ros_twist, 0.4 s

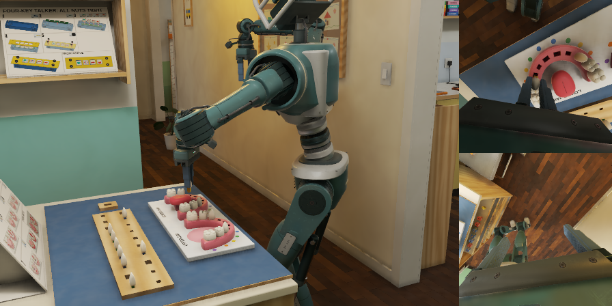R 335 -345 1165, 0 0 -100, 0 -100 0, 110. L 342 230 874, 0 -1 -100, -8 100 -1, 16. Base. Camera -327 1579 1371, 35 -90 -26, -93 -36 -2

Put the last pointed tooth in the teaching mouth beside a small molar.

right_twist: {linear: {x: 0.000, y: 0.000, z: 0.000}, angular: {x: 0.00, y: 0.00, z: 0.00}}
right_gripper: {position: 0.110}
left_twist: {linear: {x: 0.002, y: 0.001, z: -0.016}, angular: {x: 0.00, y: 0.00, z: -0.02}}
left_gripper: {position: 0.010}
cmd_vel: {linear: {x: 0.000, y: 0.000}, angular: {z: 0.000}}
